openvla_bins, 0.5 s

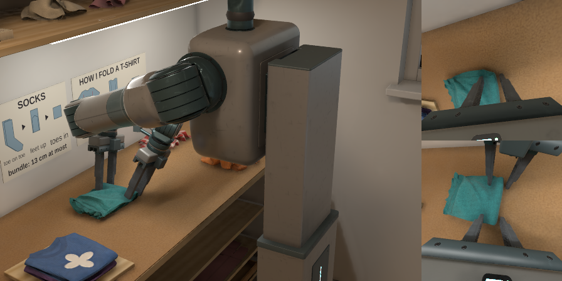R -244 166 1916, -45 83 33, 45 -11 89, 48. L -346 146 1974, -7 99 15, 49 -9 86, 47. Base. Camera 892, -1 -93 -37

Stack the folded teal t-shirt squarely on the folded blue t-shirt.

127 128 128 127 128 129 78 128 128 128 127 128 129 78 128 128 128
